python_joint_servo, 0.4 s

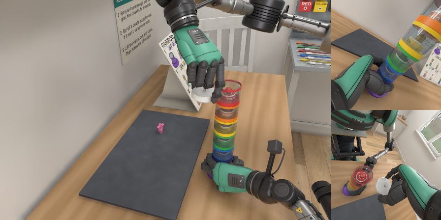R joints 112 28 -81 72 131 -97 -72, 500 -57 286, 2 0 -100, -58 82 -1, 33, tips 15 13 124, 15 78 125, 7 45 62, -10 43 56, -22 41 51. L joints 38 34 -68 116 -11 -31 129, 445 -115 39, 9 -93 -37, -99 -10 1, 39, tips 15 -16 124, 24 -68 125, 7 -72 124, -10 -44 55, -22 -42 51. Torso joints 194. Base. Camera 536 456 558, 9 -84 -53, -100 -7 -4
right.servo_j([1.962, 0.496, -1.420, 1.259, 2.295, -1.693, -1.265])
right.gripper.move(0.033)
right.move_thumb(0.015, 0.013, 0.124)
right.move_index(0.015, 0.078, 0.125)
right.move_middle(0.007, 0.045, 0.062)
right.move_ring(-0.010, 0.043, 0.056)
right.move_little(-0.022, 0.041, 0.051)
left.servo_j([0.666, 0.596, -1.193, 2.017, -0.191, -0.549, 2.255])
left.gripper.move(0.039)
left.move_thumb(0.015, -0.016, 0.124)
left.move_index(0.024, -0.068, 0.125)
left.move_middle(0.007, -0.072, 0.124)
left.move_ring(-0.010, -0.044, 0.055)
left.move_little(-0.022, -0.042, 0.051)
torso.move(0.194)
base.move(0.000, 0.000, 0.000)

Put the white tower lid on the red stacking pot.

right.servo_j([1.994, 0.555, -1.359, 1.365, 2.391, -1.914, -1.414])
right.gripper.move(0.018)
right.move_thumb(0.016, 0.033, 0.122)
right.move_index(0.017, 0.059, 0.122)
right.move_little(-0.021, 0.041, 0.051)
left.servo_j([0.662, 0.596, -1.189, 2.016, -0.192, -0.542, 2.261])
left.gripper.move(0.024)
left.move_thumb(0.018, -0.052, 0.114)
left.move_index(0.021, -0.052, 0.120)
left.move_middle(0.005, -0.056, 0.118)
